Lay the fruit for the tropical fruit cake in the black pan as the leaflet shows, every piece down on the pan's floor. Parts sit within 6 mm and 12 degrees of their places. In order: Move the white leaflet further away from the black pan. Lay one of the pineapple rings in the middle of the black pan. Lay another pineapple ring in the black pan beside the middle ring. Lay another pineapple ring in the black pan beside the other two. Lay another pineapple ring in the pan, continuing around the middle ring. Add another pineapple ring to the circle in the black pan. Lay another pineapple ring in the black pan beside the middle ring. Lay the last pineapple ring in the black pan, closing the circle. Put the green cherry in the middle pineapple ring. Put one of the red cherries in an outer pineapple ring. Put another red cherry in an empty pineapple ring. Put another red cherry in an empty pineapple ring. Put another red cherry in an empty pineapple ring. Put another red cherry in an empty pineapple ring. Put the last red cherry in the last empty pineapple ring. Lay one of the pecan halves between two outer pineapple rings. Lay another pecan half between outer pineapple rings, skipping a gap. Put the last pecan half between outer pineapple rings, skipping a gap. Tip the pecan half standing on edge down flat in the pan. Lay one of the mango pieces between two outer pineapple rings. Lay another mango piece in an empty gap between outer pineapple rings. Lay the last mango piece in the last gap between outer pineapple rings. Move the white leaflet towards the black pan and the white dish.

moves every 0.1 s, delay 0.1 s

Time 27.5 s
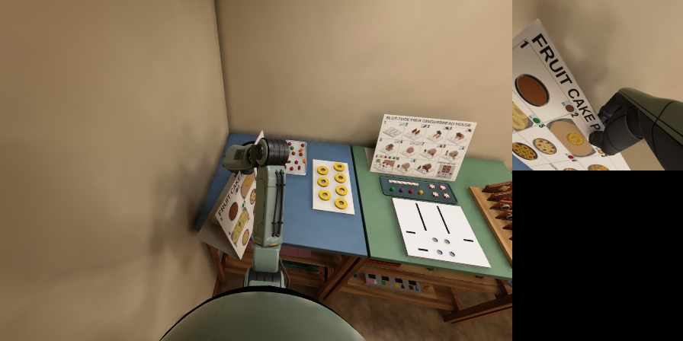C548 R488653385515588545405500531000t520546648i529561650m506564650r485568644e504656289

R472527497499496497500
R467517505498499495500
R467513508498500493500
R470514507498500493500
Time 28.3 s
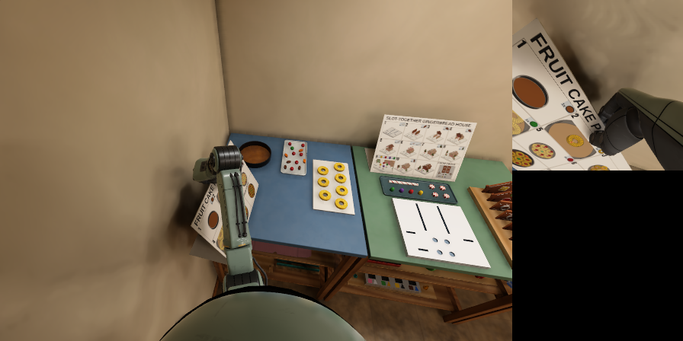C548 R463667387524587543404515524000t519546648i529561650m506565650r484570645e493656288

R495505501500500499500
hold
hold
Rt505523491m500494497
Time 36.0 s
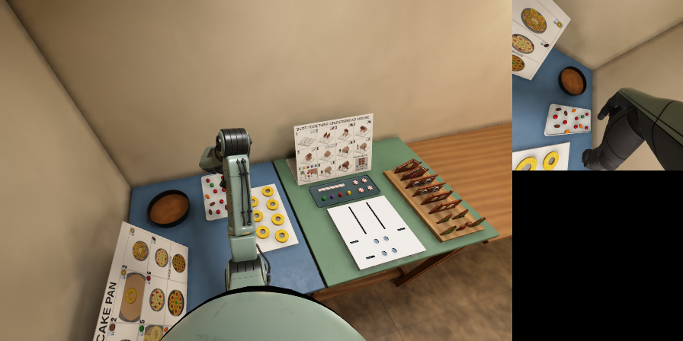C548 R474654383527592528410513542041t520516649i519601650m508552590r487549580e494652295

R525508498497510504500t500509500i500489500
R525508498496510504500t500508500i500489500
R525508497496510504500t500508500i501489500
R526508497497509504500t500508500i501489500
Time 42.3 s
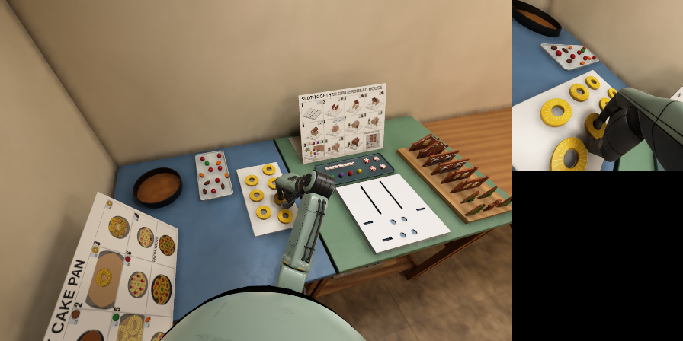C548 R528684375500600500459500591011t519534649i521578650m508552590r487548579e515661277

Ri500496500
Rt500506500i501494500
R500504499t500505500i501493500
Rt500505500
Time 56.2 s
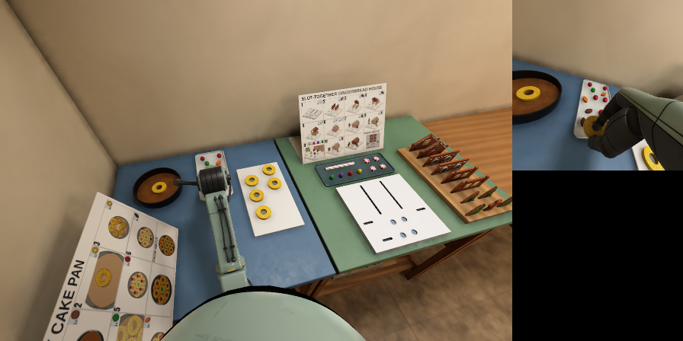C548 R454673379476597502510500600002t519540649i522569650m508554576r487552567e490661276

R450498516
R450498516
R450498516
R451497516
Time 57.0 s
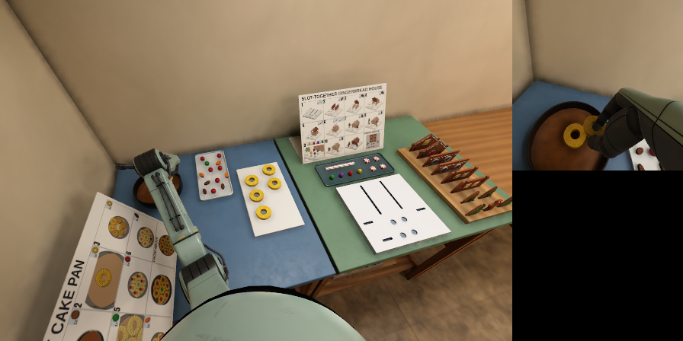C548 R411672393476597502510501600002t519540649i522569650m508554576r487552567e467647294

R468505511
R478508508
R489508505t503513496i502486495
R497503502
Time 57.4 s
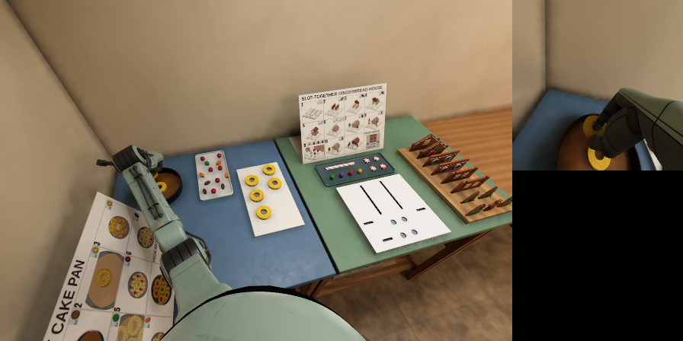C548 R393674399476597502510501600002t519540649i522569650m508554576r487552567e458638300

Rt502511497i501488496
R501500500t501507498i501493498
Rt500506498m500500501r500500501
Ri501493498m500500502r500499502
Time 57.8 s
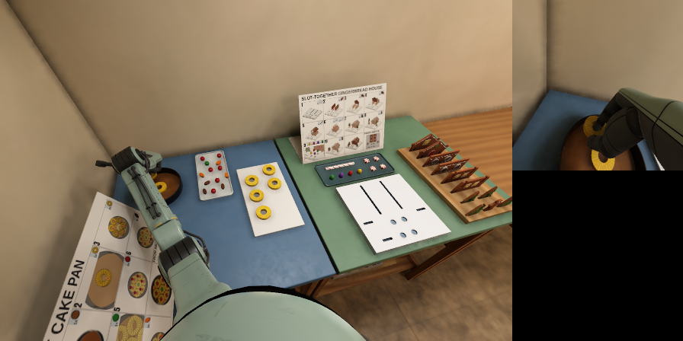C548 R392675399476597502510500600003t520539649i521569650m508554576r487552567e458638300

hold
Rm500500502
hold
R500502501
R499505502
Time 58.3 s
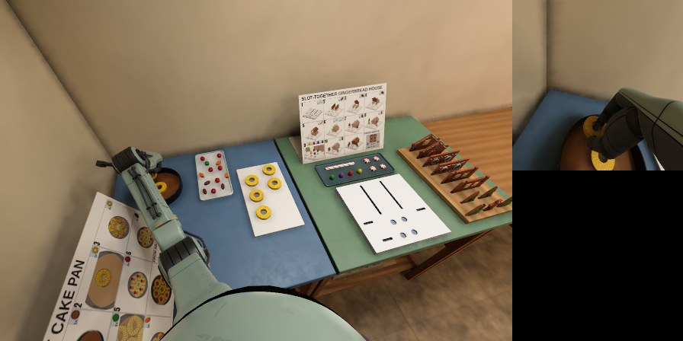C548 R392675399476597502510500600004t520539649i521569650m508554578r487551569e458638300

R499507502
R500508501
R500509501
R499510501
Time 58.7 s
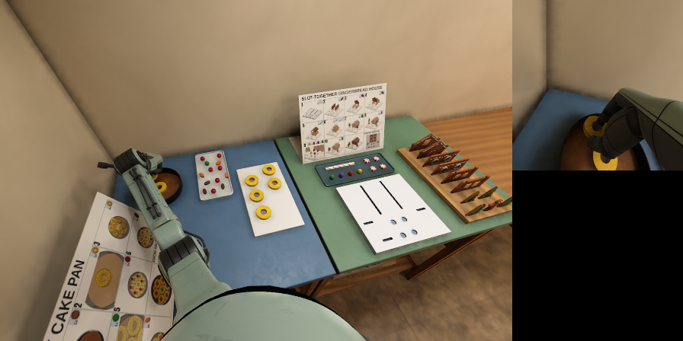C548 R392678400476597502510500600004t520539649i521569650m508554579r487551569e458638300

R499512501
R499511501
R500510500
R501508499
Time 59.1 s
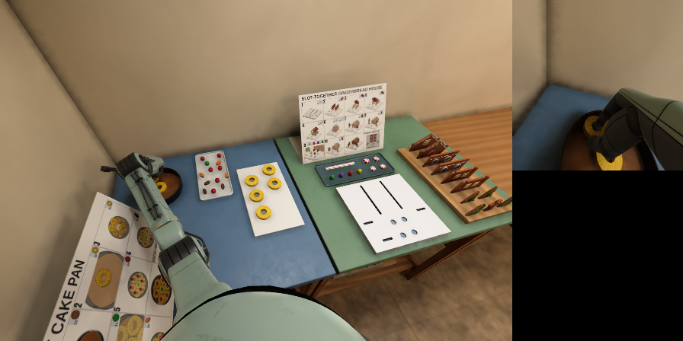C548 R392683401476597502510500600004t520539649i521569650m508554579r487551569e458638300

R501505499
R501502500
hold
hold
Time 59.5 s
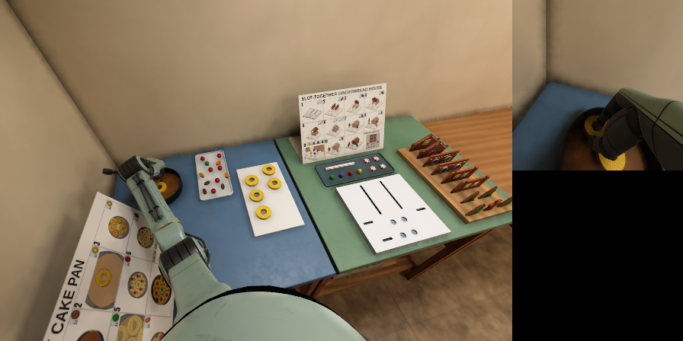C548 R392685401476597502510500600004t520539649i521569650m508554579r487551569e458638300

hold
Rt500504499i500497499
Rt500501500i500501500
Rt500499500
hold
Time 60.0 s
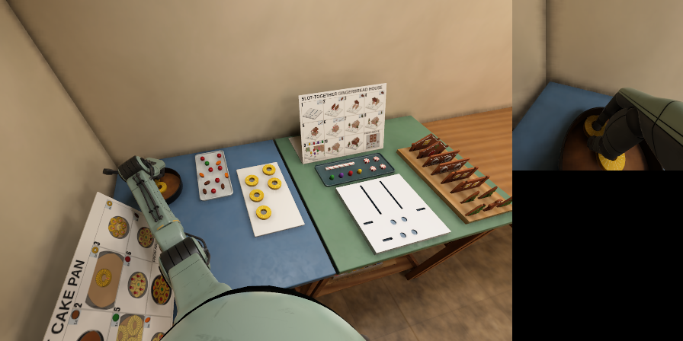C548 R392685401476597502510500600005t520538649i521570651m508554579r487551569e458638300

Rt500499500i500501500
Rt501499500
Rt500496500i499504500
hold
Rt500498500i500504500m500500502r500499503
Rt500501500i500503500m500501504r500499506
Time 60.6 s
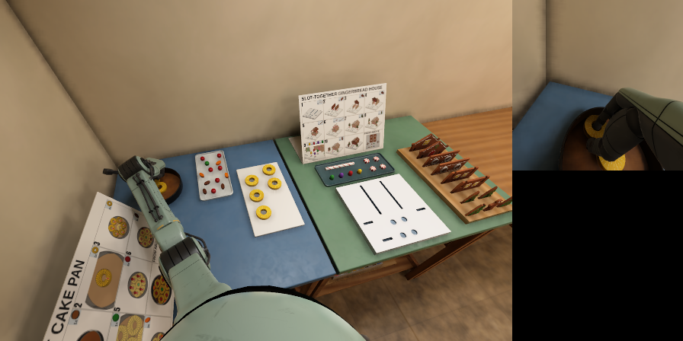C548 R392685401476597502510500600011t520534649i521574651m508554579r487551569e458638300

R500496500t500503500m500499507r500499507
R500490500r500499506
R504482500500499499500m499498505r500499504
R510476501500497499500i500499500m499500504r500499503
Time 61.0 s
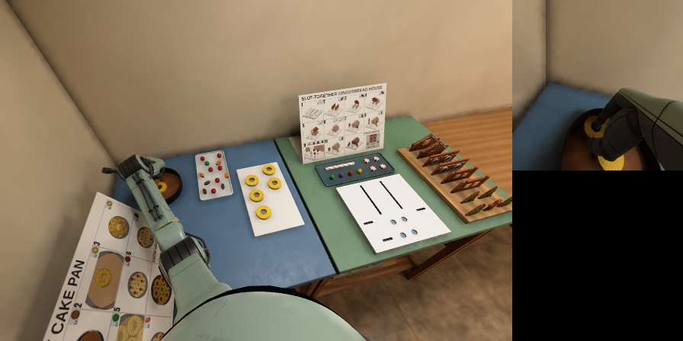C548 R392683401476597502510500600010t520535649i521577651m509553585r487549577e458638300

R520474502500496499500
R532474504499496499500r500500501
R540474505499495499500
R546475506500495499500
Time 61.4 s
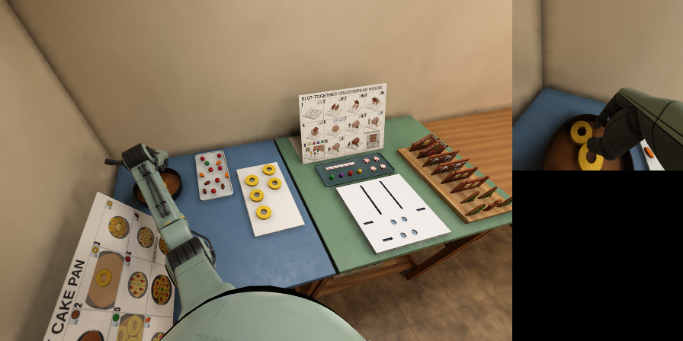C548 R401672401477597501505500600009t520536649i521576651m508553589r487548580e462640301

R549477507500495499500
R550478507499494499500
R551481507499494498500
R552485507499495498500
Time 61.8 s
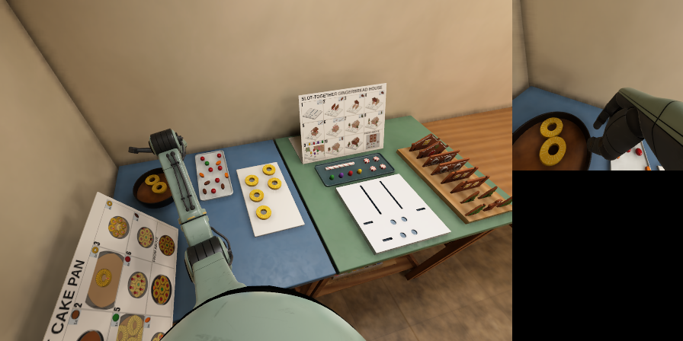C548 R419663404478598500498499600009t520536649i521576651m508553589r487548580e473643303

R553488507499495498500
R553490507500494498500
R554493507500494499500
R554497507499494499500
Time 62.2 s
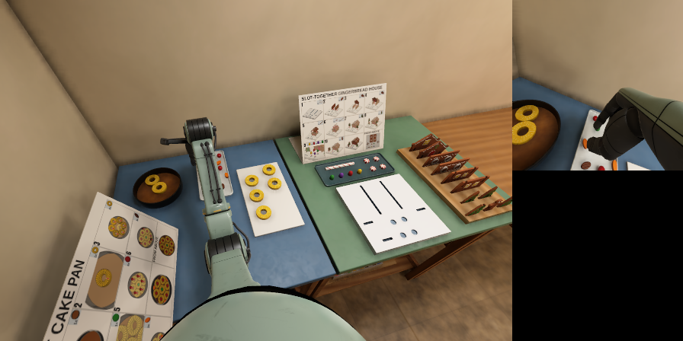C548 R445656407481598498488499599009t520536649i521576651m508553589r487548580e484643306

R554500507500494498500
R554503507500494498500
R552506506500494499500
R552509507500494499500
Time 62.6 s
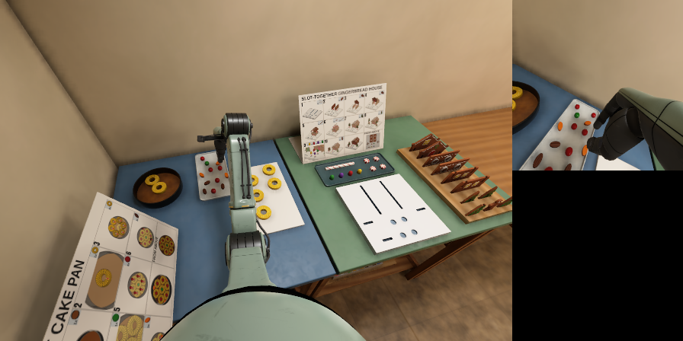C548 R466655409483599497479500598009t520536649i521576651m508553589r487548580e496643309

R553512507500494498500
R552515506500494498500
R550517506501494498500
R550519506501494499500
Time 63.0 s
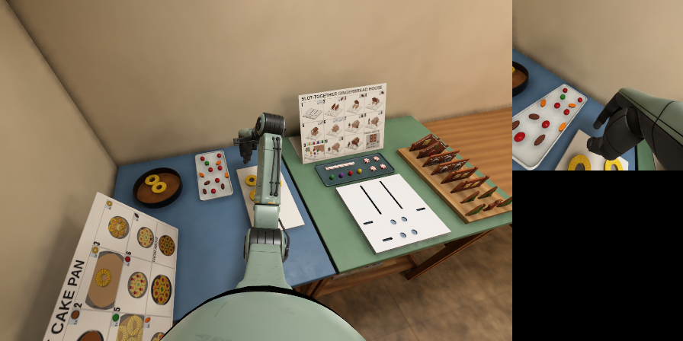C548 R492661412486599495469500595009t520536649i521576651m508553589r487548580e507641310

R546520506501495499500
R541521505501496499500
R532519503500496499500
R521517502
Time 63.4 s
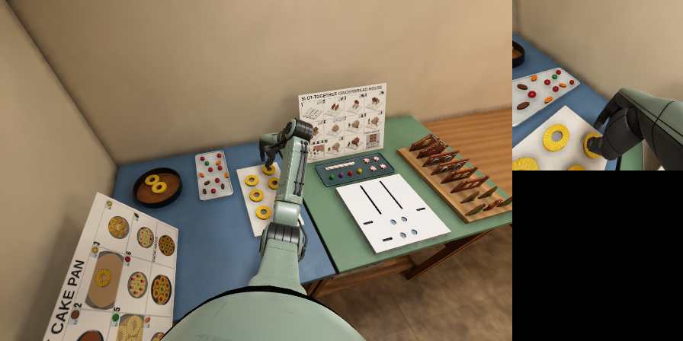C548 R511669414487599495462500592009t520536649i521576651m508553589r487548580e517639311

R511512501501499499500
R504505500
hold
R500500500
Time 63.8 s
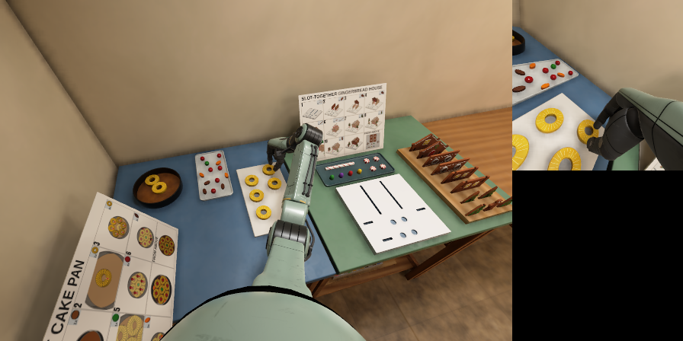C548 R519675415488599495458500591009t520536649i521576651m508553589r487548580e520638312

hold
hold
hold
R497507499i500501500
R496515498t500498500i500502500
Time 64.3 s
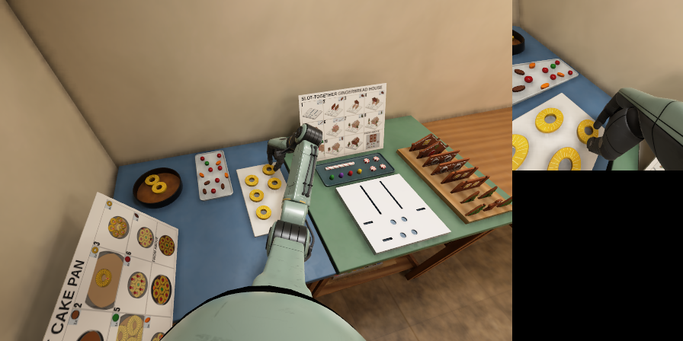C548 R519675415489599495459500591009t520536649i521576651m508553589r487548580e520638312

R497519498
R499517499i499501500
R500512500
R500507500
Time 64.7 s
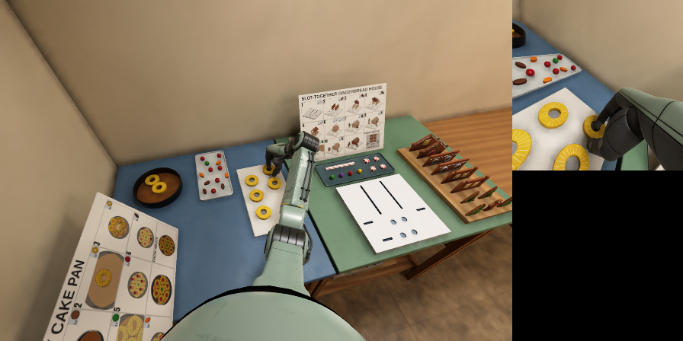C548 R518682414489599495459500591012t520534649i521577651m508553589r487548580e520640310

R500503500
hold
R500501500
hold
Rt500503500i501497500
Rt500506500i501493500
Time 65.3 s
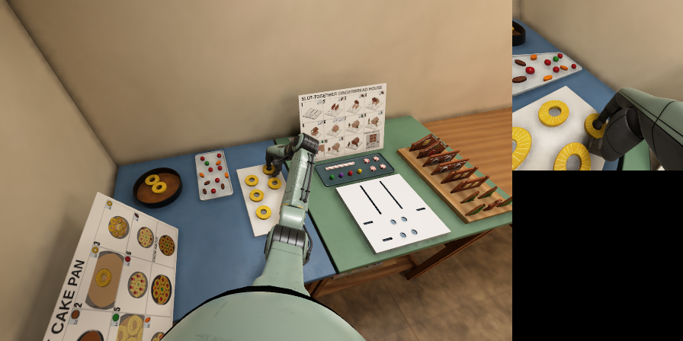C548 R518684415489599495459500591012t520534649i520577651m508553589r487548580e519640310

hold
Rt500507499i501493499
Ri500497499
Rt500507498i500494498r500500499
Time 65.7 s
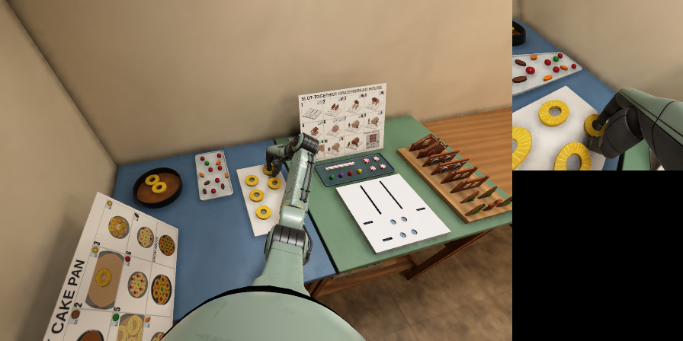C548 R518684414489599495459500591005t520537649i522571651m508553589r487548580e519640310

Rt500512497i501490497m500500496r500500497
Rt501515496i502487496r500500496
R500500500m500500496r500500496
R500495500t501515496i502488496m500500496r500500497
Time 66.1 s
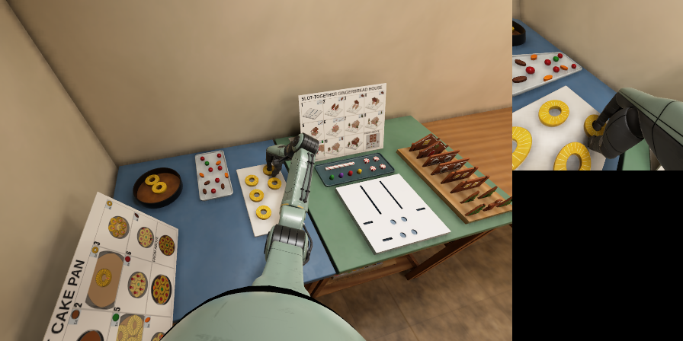C548 R518684414489599495459500591003t520539649i521569650m508553586r487548577e519640310

R499489500t501512496i502489496r500500497
R493483499t500508498i501493498m500500496r500500497
R485481497t501506498i501494498m500500496r500501497
R474485494r500501497
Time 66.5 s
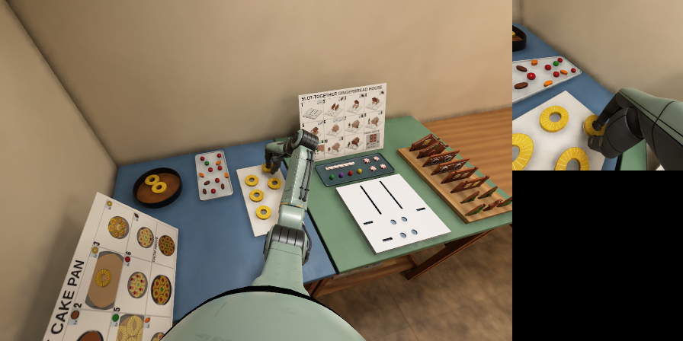C548 R517680414489599495459500591003t520540649i522570650m508553582r487548573e519640310

R464491492t501508498i501492498m500500497r500501498
R456495491t500510498i501491498r500501498
R451496489t501511497i502490497m500501498r500501498
R449497488t501512497i502488496m500501498r500501498
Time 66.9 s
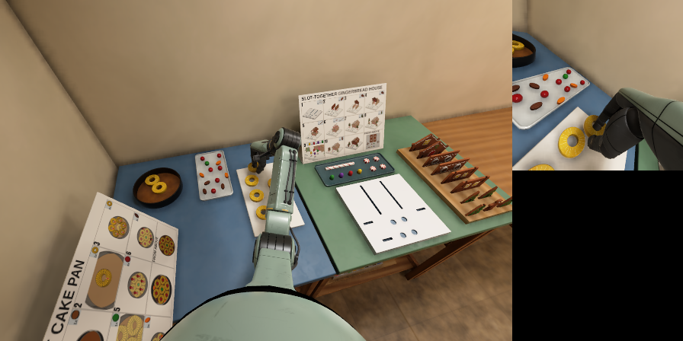C548 R499675410489599495459500591003t520540649i521570651m508553578r487550569e512644307

R449497489t501513496i502487495r500501499
R449497489i502487495
R449498489
R449498489t501513496
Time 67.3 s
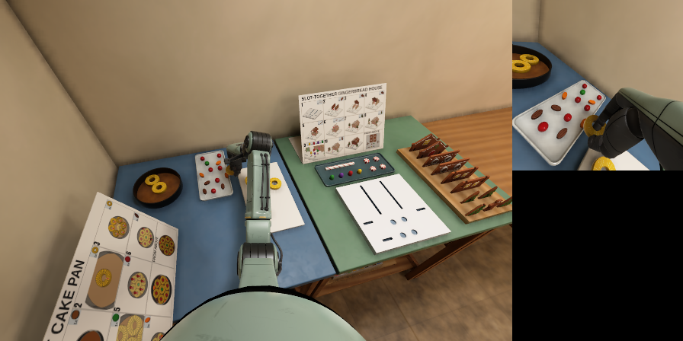C548 R476674405489599495459500591003t520540649i522569650m508554576r487551568e502648303

R449498488
R449498488
R449497489
R449498489
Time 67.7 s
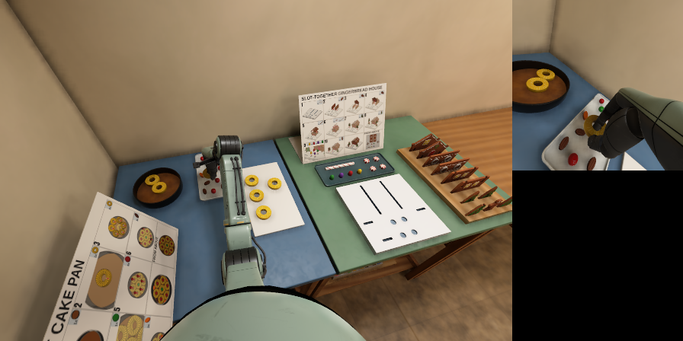C548 R456673401489599495459500591003t520540649i522570650m508554576r487551568e492649300

R449498489
R449497488
R448497488
R449498489
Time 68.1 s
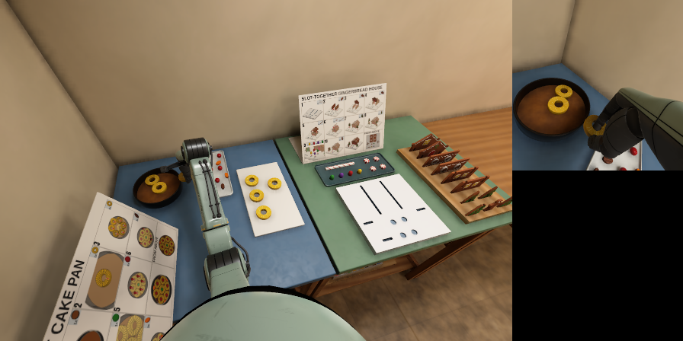C548 R431672396489599495459500591003t520540649i522570650m508554576r487551568e482649298

R449498489
R449499488
R450499488
R455502489
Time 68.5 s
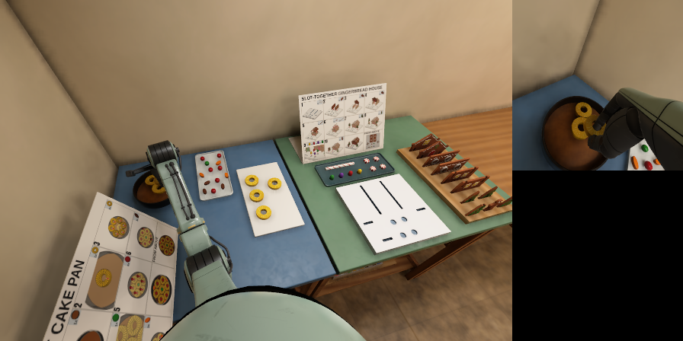C548 R408672391489599495459500591003t520540649i522570650m508554576r487551568e471646298

R461503492
R472507494
R483508496
R493506497
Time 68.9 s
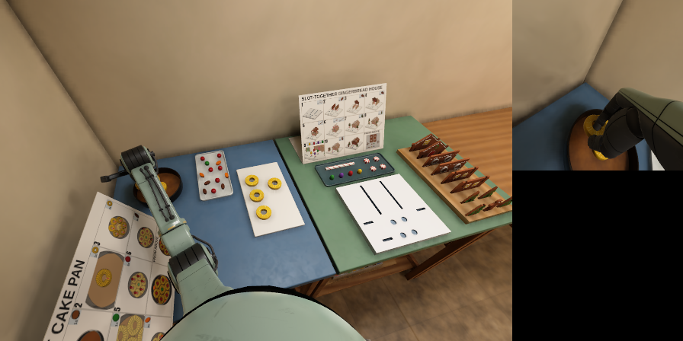C548 R392674387489599495459500591003t520540649i522570650m508554576r487551568e463642298

R498502499t501509497i501491497r500501499
Rt501506499i501494499r500501500
Rm500499501r500500501
Ri501493498m500499502
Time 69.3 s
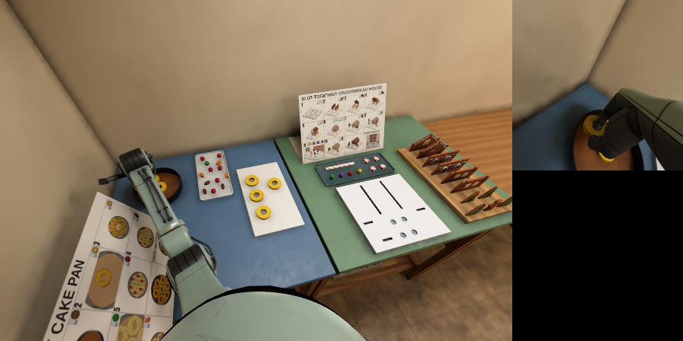C548 R391675387489599495459500591003t520540649i521570650m508554576r487552567e462642297

Rr500499502
hold
hold
R500503500
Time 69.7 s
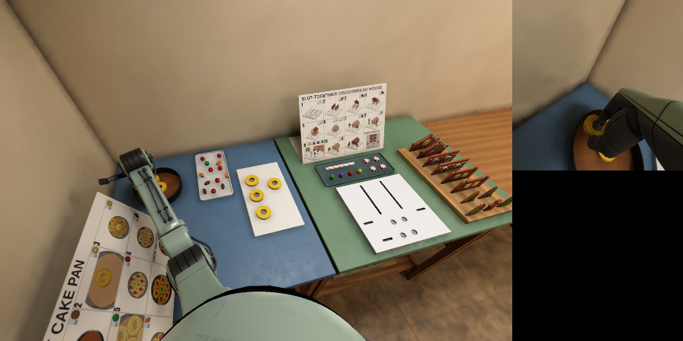C548 R391675387489599495459500591003t520539649i521570650m508553578r487551569e462642297

R499507500
R499509499
R500508500
R499509500
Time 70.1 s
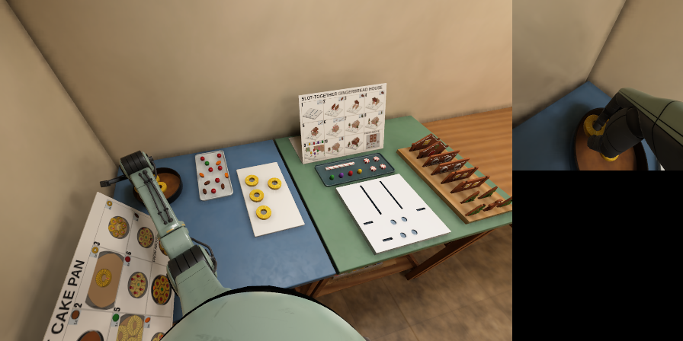C548 R391678387489599495459500591003t520539649i521570650m508553578r487551570e462643296

R498511499
R498512499
R499510500
R500508501
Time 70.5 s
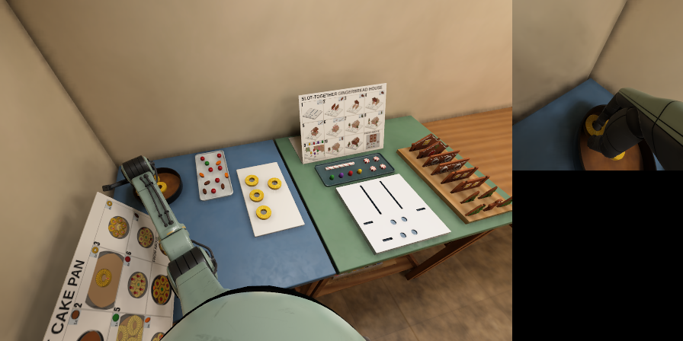C548 R390682387489599495458500591003t520539649i521570650m508553578r487551570e462644296

R500507502
hold
hold
R500500500
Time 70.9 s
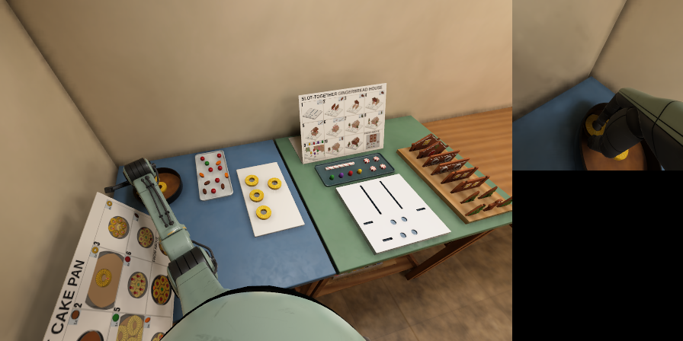C548 R390685387489599495459500591003t520539649i521570650m508553578r487551570e462644296

hold
Rt500505499i501495499
Rt500502500i500498500
Rt500499500i500501500
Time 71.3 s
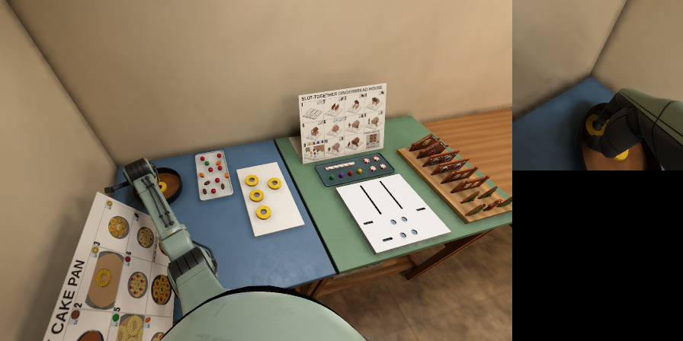C548 R390685387489599495459500591004t520539649i521570651m508553578r487551570e463644296

hold
Rt500499500
Ri500501500
Rt500497500i499503500
Rt500496499i499506499m500500502r500499503
Rt500497499i499504499m500499506r500498506
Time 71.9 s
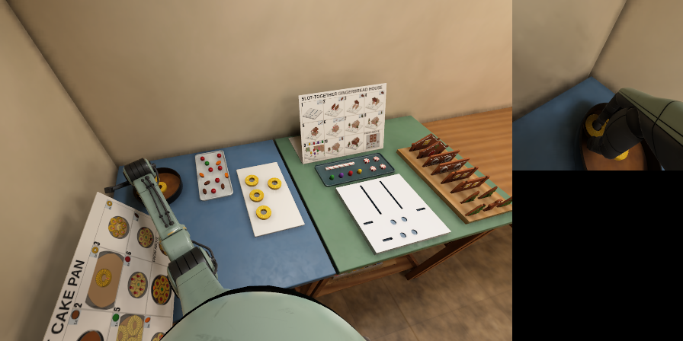C548 R390685387489599495459500591007t519536650i521572651m508553578r487551570e463644296

Rt500501500i500502500m500501505r500499506
R501499500t500502500m500502505r500499506
R501493500m500501504
R501486500r500499503
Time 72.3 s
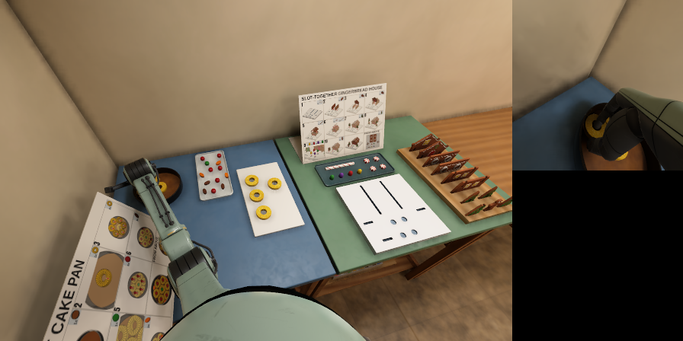C548 R390685387489599495459500591011t520535649i521577650m508554584r487549577e463644296

R506480501500498500500
R513476502500497499500m500499502
R524475502500496499500
R534475502500495499500
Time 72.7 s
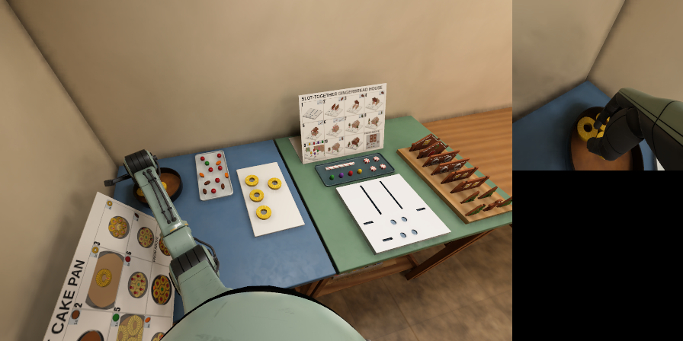C548 R394676388489599495456500590010t520536649i521576650m508553588r487548580e464643297

R542476503500495499500m500499502
R546477504500495499500
R548479504500495498500m500500501
R549480504499495498500
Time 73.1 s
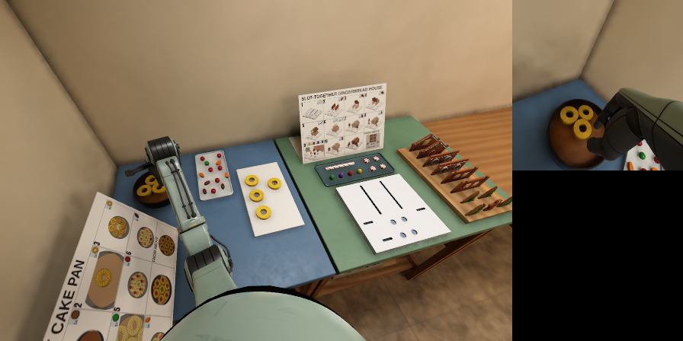C548 R410666389491599496450499587009t520536649i521576650m508552590r487548580e471646298

R550483504499495499500
R551485504500495499500
R552488504500495498500
R552491504500495498500
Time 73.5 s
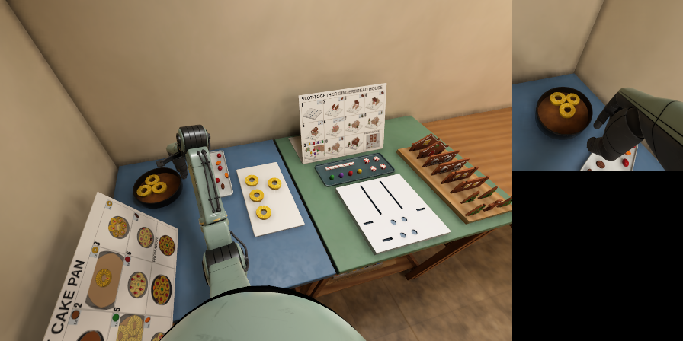C548 R435657391493600496443499582009t520536649i521576650m508553590r487548580e481647301

R552494504500494499500
R553496504500494499500
R553499504500494498500
R553501504500494498500
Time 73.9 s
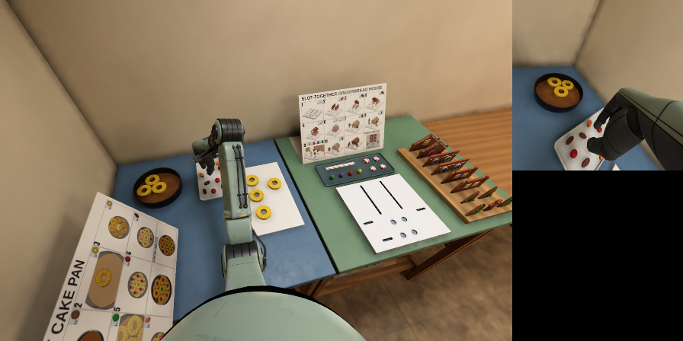C548 R459655392495600497436499577009t520536649i521576650m508553590r487548580e492647303

R552504504500495499500
R552507504500495499500
R552510504500494498500
R551511504501494498500
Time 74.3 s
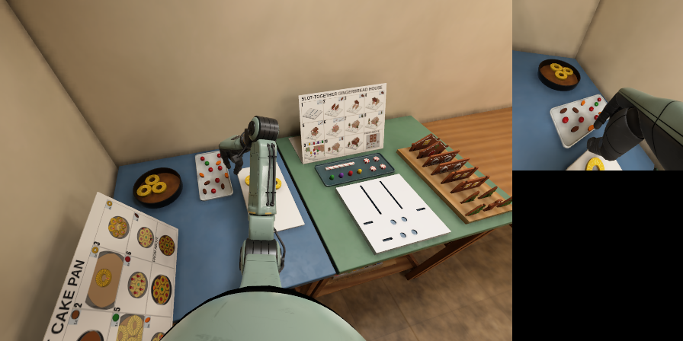C548 R482657394497600497429500571009t520536649i521576650m508553590r487548580e503646305

R551513504501495499500
R550515504501495499500
R549517504501495499500
R547519503501495499500
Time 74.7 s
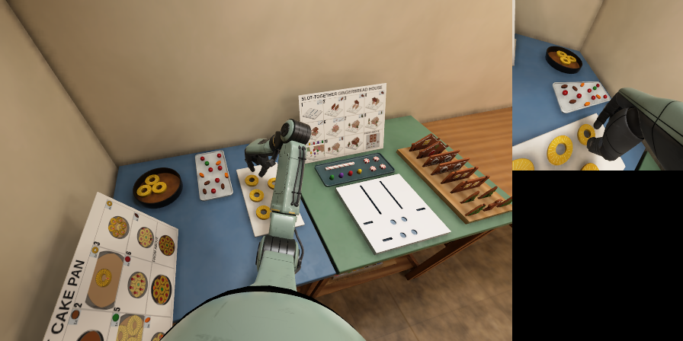C548 R505663396498600499423500564009t520536649i521576650m508553590r487548580e514645305

R542520503501495499500
R536519503501496498500
R525517502
R515514501500499499500
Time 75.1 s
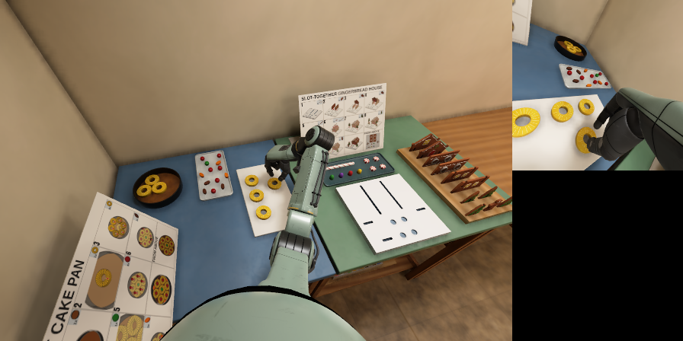C548 R521671397499600500419500559009t520536649i521576650m508553590r487548580e523642306

R507508500
hold
hold
hold
